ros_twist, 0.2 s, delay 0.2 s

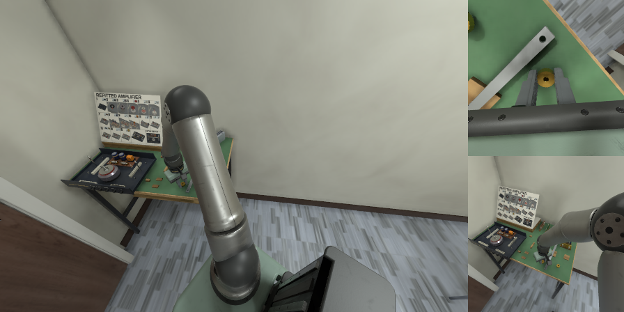R 483 -137 16, 0 1 -100, 18 98 1, 22. Camera -18 84 689, 43 -57 -70, -80 -60 0

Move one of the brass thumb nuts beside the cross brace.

twist: {linear: {x: 0.003, y: -0.002, z: -0.003}, angular: {x: -0.03, y: -0.03, z: 0.01}}
gripper: {position: 0.037}
